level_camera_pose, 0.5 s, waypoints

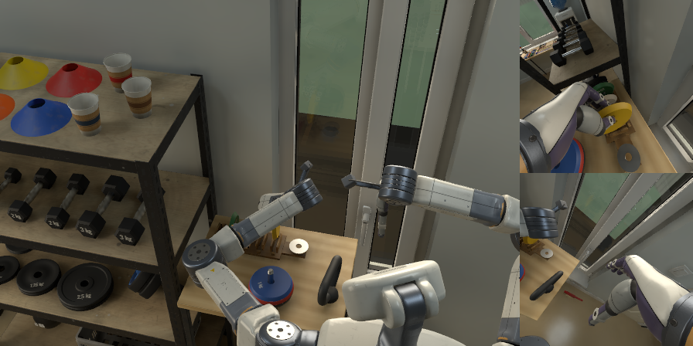R 273 1019 977, 0 100 0, 24 0 97, 96, tips 15 -12 123, 21 106 124, 4 106 125, -13 107 122, -28 104 102. L 14 1256 1216, 9 94 33, 97 0 -26, 5, tips 17 -35 124, 21 -56 126, 4 -55 125, -12 -53 121, -28 -51 109. Base. Camera 1408, -2 67 74, 100 3 0
R568755494500600500524500597096t500500500i500500500m500500500r500500500l500500500 L504814554509594533597500474005t500500500i500500500m500500500r500500500l500500500 B500500500

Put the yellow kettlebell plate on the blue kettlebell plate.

L500809541553579530584447489000t502458476i497529485m501511495r500503498l501501500
